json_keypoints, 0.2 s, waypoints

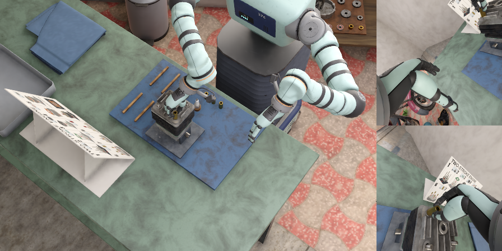R 639 36 242, 1 0 -100, 87 -50 1, 1, tips 8 30 104, 17 50 105, 5 38 58. L 540 307 286, 0 0 -100, -98 18 0, 81, tips 13 7 104, 17 -86 105, 3 -86 105. Base. Camera 1276 623 1719, -37 -31 -87, -62 79 -2
{"right": {"points": [637.9, 36.2, 362.1, 630.3, 41.0, 241.9, 648.7, 30.3, 242.2], "thumb": [8.1, 30.0, 104.4], "index": [16.7, 49.8, 105.1], "middle": [5.4, 37.9, 58.4]}, "left": {"points": [539.6, 307.5, 405.7, 490.1, 316.4, 285.7, 589.0, 298.2, 285.7], "thumb": [12.6, 7.2, 104.3], "index": [17.4, -86.2, 104.9], "middle": [3.3, -86.0, 105.0]}, "base": [0.0, 0.0, 0.000]}

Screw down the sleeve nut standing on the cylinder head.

{"right": {"points": [637.7, 36.2, 361.9, 630.6, 40.7, 241.7, 647.9, 30.7, 242.0], "thumb": [15.1, 38.9, 101.5], "index": [15.0, 41.7, 102.1], "middle": [5.4, 37.9, 57.5]}, "left": {"points": [539.4, 307.4, 405.9, 490.1, 316.2, 285.9, 588.6, 298.1, 285.9], "thumb": [12.7, 7.6, 104.2], "index": [17.4, -86.2, 104.7], "middle": [3.2, -85.8, 105.0]}}
